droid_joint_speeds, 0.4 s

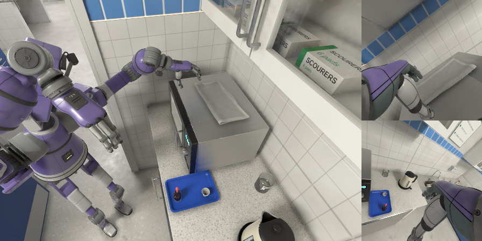R joints 160 12 -80 71 -81 106 -118, 420 18 1457, 0 0 -100, 100 0 0, 96, tips 15 -12 123, 21 106 124, 4 106 125, -13 107 122. L joints 119 90 -59 110 53 -94 49, 417 537 1304, 27 25 -93, -67 -64 -37, 80, tips 15 1 124, 21 -94 125, 4 -94 125, -13 -94 122. Torso joints 480. Camera 774 -155 1857, -35 59 -73, 86 51 0

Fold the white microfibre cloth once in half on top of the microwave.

done
